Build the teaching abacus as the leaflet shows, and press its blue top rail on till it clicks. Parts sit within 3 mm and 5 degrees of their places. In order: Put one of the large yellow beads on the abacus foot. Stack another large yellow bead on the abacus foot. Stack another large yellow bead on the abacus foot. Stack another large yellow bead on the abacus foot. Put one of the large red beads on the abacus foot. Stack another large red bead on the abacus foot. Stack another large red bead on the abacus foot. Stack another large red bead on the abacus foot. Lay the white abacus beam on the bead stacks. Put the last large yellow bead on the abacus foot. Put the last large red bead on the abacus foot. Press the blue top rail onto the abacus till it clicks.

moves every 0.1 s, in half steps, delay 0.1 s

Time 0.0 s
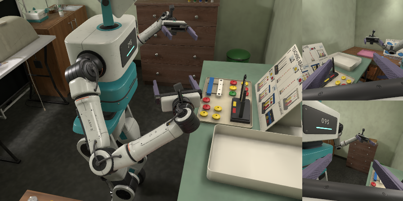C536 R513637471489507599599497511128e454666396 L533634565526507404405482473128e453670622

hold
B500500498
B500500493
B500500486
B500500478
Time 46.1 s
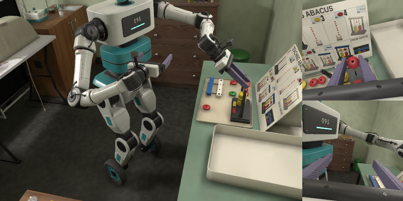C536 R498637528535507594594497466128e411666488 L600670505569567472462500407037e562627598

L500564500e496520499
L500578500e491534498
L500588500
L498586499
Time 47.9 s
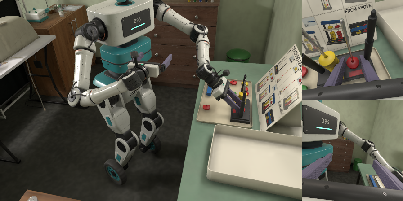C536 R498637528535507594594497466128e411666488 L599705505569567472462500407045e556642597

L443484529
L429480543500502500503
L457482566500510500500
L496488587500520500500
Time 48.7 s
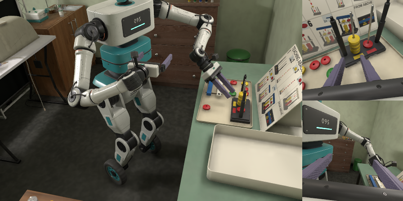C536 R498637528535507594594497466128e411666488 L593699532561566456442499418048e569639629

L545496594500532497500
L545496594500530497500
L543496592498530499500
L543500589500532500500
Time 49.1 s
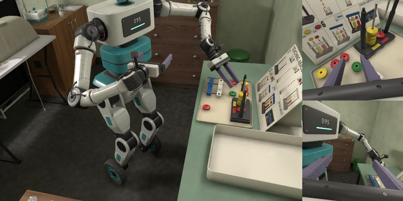C536 R498637528535507594594497466128e411666488 L602698553551564442425500434048e569631659

L548508578500532500500
L547516559497530500500
L537520525497522500500
L523518493498514499500
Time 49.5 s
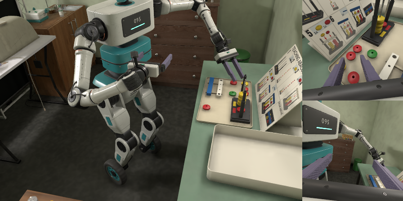C536 R498637528535507594594497466128e411666488 L612701568537563432412499452048e563623675

L510512485
Le505498491
hold
hold
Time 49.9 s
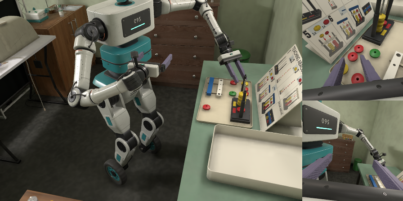C536 R498637528535507594594497466128e411666488 L614703566534563430410500456048e565621672

L504510488
L511520478
L514526470
L517528467500500497500
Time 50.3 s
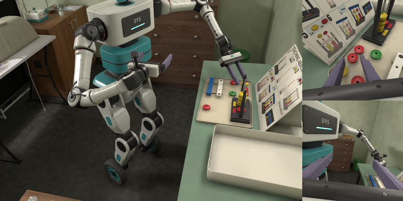C536 R498637528535507594594497466128e411666488 L616706563534563430410500456048e567622669

L516526471
L511520480500500500481
L507510488
hold
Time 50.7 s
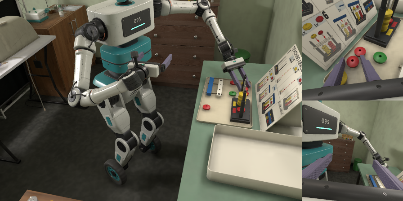C536 R498637528535507594594497466128e411666488 L618711558534563430410500457048e569626662

hold
L500500500
hold
hold
hold
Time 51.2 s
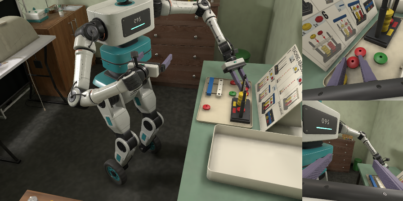C536 R498637528535507594594497466128e411666488 L619711557534563430410500456037e569627661

hold
L498486506500498500500
L496470512500494500500
L487444515500492500500
L481424510500488500500
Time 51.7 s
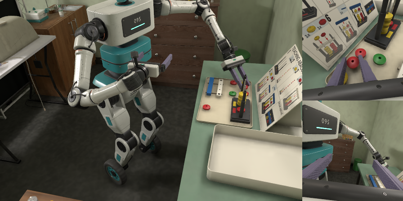C536 R498637528535507594594497466128e411666488 L618706559536563431411500454037e568626664

L471422484500482500500
L461434456500478500500e507496485
L459444436500474500500e518506453
L460448426500472500500e524508429
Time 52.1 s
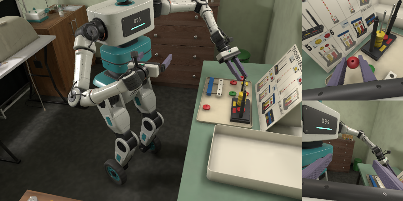C536 R498637528534507594594497466128e411666488 L611690554546563437419500442037e567624667

L457454426500472500500
L457454426500474500500
L457454426500474500500
L458454425500472500500
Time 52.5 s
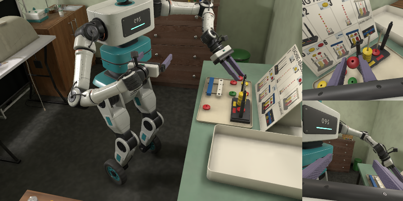C536 R498637528534507594594497466128e411666488 L602680537557563447432500426037e572625649

L457456426501472498500
L459454427501474498500
L463454426500474500500
L475458423500474500500
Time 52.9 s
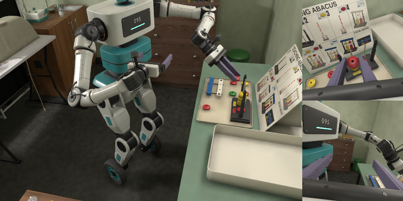C536 R498637528534507594594497466128e411666488 L593670521567563461449500414037e572624622

L508474427500480500500
L539486436498488499500
L548498460498494499500
L538504479498498499500
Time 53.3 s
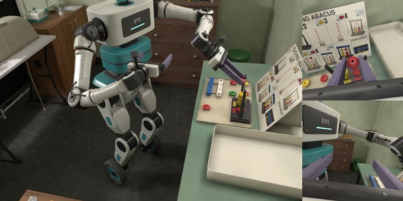C536 R498637528534507594594497466128e411666488 L596665506572563471462501408037e564622601

L519504492498500499500
L507502498
hold
hold
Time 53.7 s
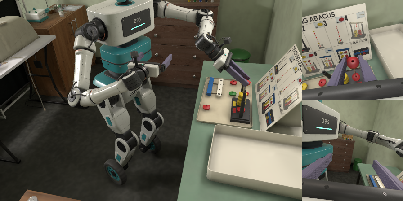C536 R498637528535507594594497466128e411666488 L600665505572563471462500407037e563622598

L502508501
L503518503
L503524503
L500528500
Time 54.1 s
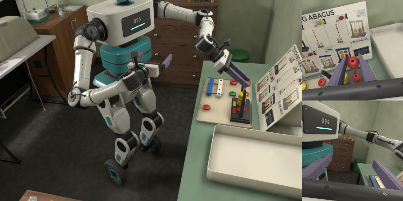C536 R498637528535507594594497466128e411666488 L600668505572563471462500407037e563623599

L500544500
L500562500
L500578500
L500588500
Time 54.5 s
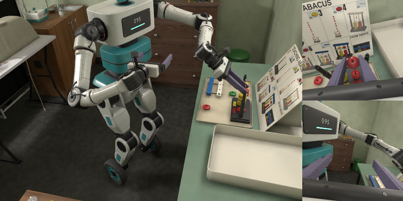C536 R498637528535507594594497466128e411666488 L600679505572563471462500407037e562628599

L500588500
L500578500e487530494
L500556500
L499532502500500500510
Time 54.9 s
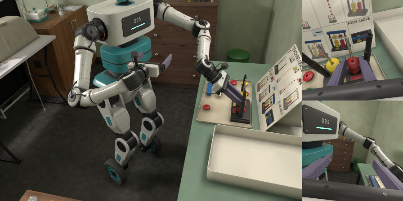C536 R498637528535507594594497466128e411666488 L600697505572562471462500407037e559636597

L499518502500500500507
hold
L500502500
hold
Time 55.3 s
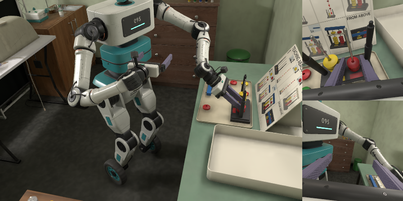C536 R498637528535507594594497466128e411666488 L600700505573562471462500407044e558638597

hold
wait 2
L486496504
L469492513
L444488524
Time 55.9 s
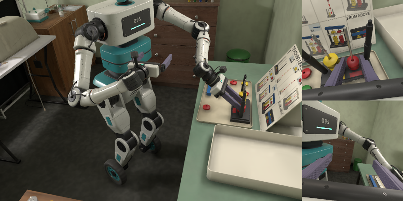C536 R498637528535507594594497466128e411666488 L598700506572562471462500407044e558638597

L424490533500502500505
L412500539502508501500
L406510542502512501510
L405516544502512501500
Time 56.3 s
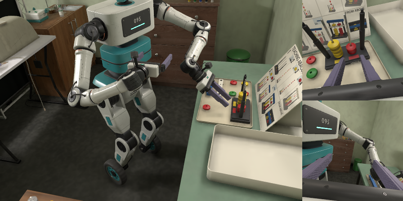C536 R498637528534507594594497466128e411666488 L581698513571563468458500409054e561639602

L406516545502512501505
L408516543502512501500e499512507
L416516540502510501500
L438512529502508501500
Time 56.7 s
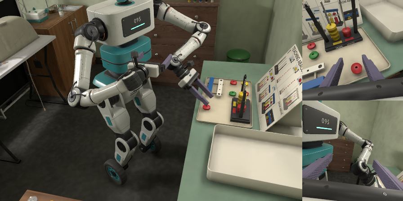C536 R498637528534507594594497466128e411666488 L560702523567563461450500414059e561642606

L458508520
L480504509502502501500
hold
hold
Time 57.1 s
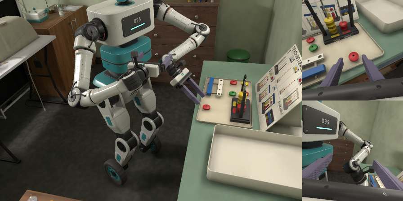C536 R498637528534507594594497466128e411666488 L553703526565564459447500415059e560645606

L509508492
L517518485
L525528482
L528530479
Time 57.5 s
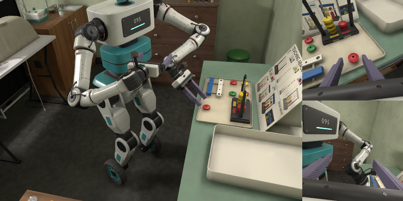C536 R498637528535507594594497466128e411666488 L555706524565564460447500415059e560645606

L525526482
L519520487500500500470
L511512493
L505504497
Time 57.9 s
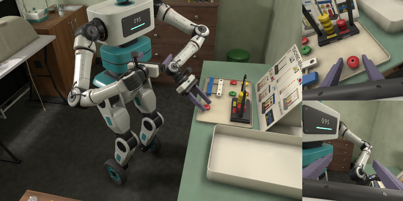C536 R498637528535507594594497466128e411666488 L560711520565564460447501415059e559646605

L501500498
hold
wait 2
L500500500499500502490
hold
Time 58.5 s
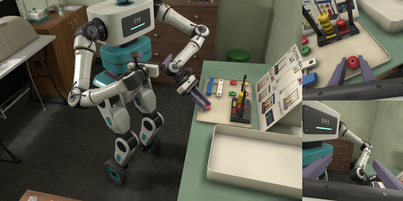C536 R498637528535507594594497466128e411666488 L561711520565564460447501415037e559646605

L500500500500500500500
hold
L501492498
L508478496
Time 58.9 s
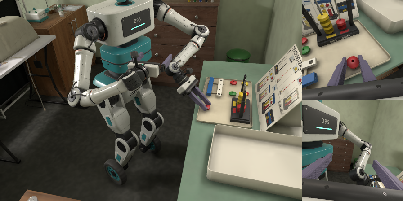C536 R498637528535507594594497466128e411666488 L561711520565564460447500415036e559646606

L518454491
L528430484
L542414480500496500500
L552412478500492500500
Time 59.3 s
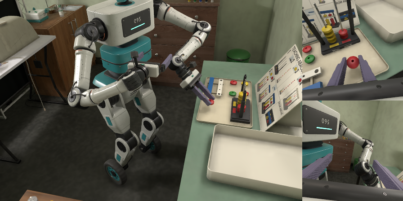C536 R498637528535507594594497466128e411666488 L565699518565564460447500415036e562641606

L557414477500490500500
L563414477500490500500
L565416478498490499500
L566418476500490497500
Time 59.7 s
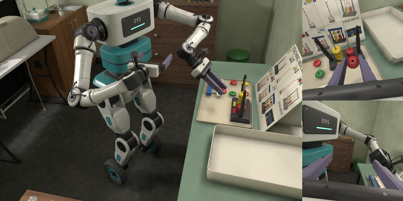C536 R498637528535507594594497466128e411666488 L578680513568565465454500411036e564631605

L570428474501490498500
L575444471500490500500
L571464473498492499500
L552486481498494499500
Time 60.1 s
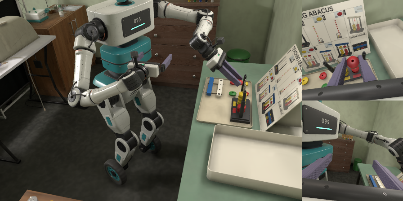C536 R498637528535507594594497466128e411666488 L594666507570565471461501408036e564623601

L532498490
L512502494
hold
L500500500
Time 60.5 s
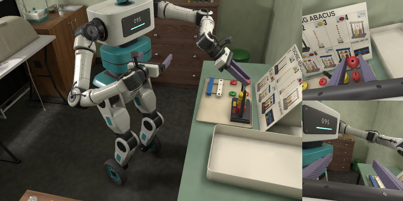C536 R498637528535507594594497466128e411666488 L600665505571564472463500407036e563622598

hold
L500504500
L499512502
L499520502
L500522500
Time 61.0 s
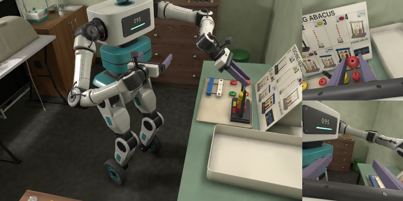C536 R498637528535507594594497466128e411666488 L600666505571564471463500407036e563623598

L500530500
L500540500
L500556500
L500574500e493530496
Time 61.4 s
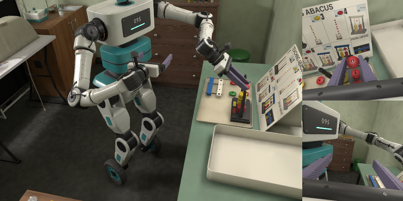C536 R498637528535507594594497466128e411666488 L600673505571564472463500407036e562626598

L500582500e491530498
L500576500
L500560500
L500542500
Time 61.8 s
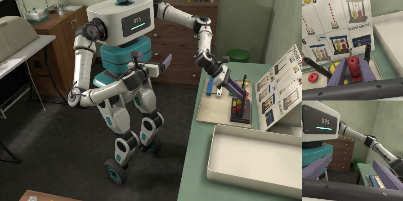C536 R498637528535507594594497466128e411666488 L600690505571564472463500407036e560633597

L500524500500500500510
L500510500500500500508
L500504500
hold
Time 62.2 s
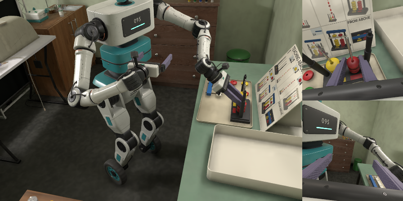C536 R498637528535507594594497466128e411666488 L600696505571564472463500407046e559636597

hold
hold
hold
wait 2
L485496506
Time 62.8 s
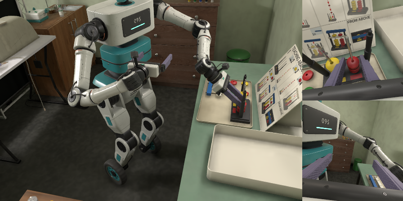C536 R498637528535507594594497466128e411666488 L600696505571564472463500407044e559636597

L469490513
L447484524
L436484538
L456494560500498497500
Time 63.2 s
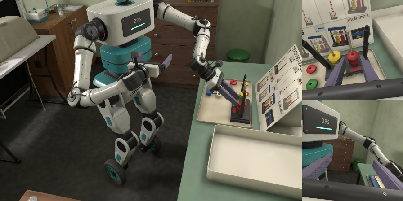C536 R498637528535507594594497466128e411666488 L591693509571564471462500407044e560636599

L493510582498494496506
L526522588499494494500
L547526588499494494510
L554528585498492493500
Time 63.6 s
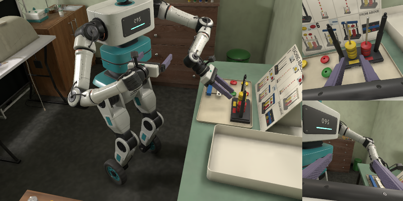C536 R498637528535507594594497466128e411666488 L591696526574561472465500406054e565637611

L554528585498492493505
L553528584498492493500e512502567
L549526579498492493500e509500562
L536520557499496494500e505500545
